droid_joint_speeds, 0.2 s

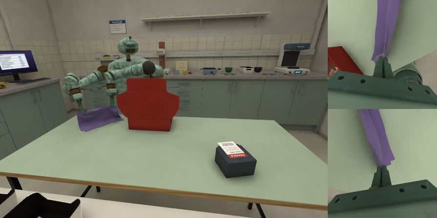R joints 76 35 -49 95 120 -130 -37, 563 -190 113, 9 19 -98, 74 64 20, 2. L joints 115 4 -100 106 118 -97 83, 425 -44 113, 21 2 -98, -74 -65 -18, 3. Torso joints 247. Base. Camera 1456 472 487, -93 -12 -35, -13 99 -2

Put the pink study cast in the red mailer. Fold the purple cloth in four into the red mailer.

[-0.28, 0.32, -0.13, 0.29, 0.02, 0.02, 0.04, 1.00, -0.33, -0.23, -0.07, 0.01, -0.30, 0.29, 0.16, 1.00, 0.000, 0.000, 0.000, 0.00]
